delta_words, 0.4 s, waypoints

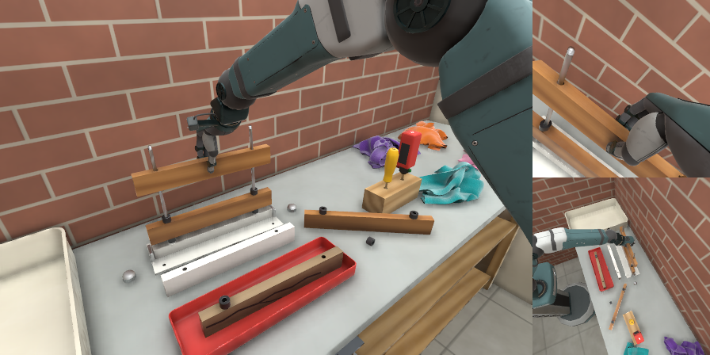R -150 307 634, -13 99 0, -49 -6 87, 16, tips 16 31 124, 25 61 125, 7 61 126. Base. Camera 527, -1 48 88, 100 3 0

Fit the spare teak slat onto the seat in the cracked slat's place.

R down 55 tipaway 0 close 15t503531487i497486495m499486494 B500500500
